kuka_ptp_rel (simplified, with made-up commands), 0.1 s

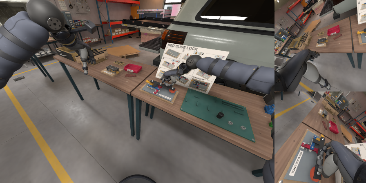R joints 105 49 -110 82 110 -48 -14, 638 -244 62, 0 0 -100, 75 66 0, 5, tips 18 32 106, 19 60 108, 6 45 64, -10 42 57, -22 41 52. L joints 99 43 -64 98 71 -99 49, 574 203 249, 0 0 -100, -100 0 0, 96, tips 15 12 123, 21 -106 124, 4 -106 125, -13 -107 122, -28 -104 102. Torso joints 620. Base. Camera 134 -5 452, 75 -5 -66, -6 -100 0

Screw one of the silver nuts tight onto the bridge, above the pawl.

R: PTP_REL {A1 -1.51, A2 -4.42, A3 1.37, A4 -6.13, A5 2.95, A6 -1.58, A7 -4.97}
R: GRIP(0.0)
L: PTP_REL {A1 0.01, A2 0.01, A3 0.01, A4 0.06, A5 0.01, A6 -0.02, A7 0.04}
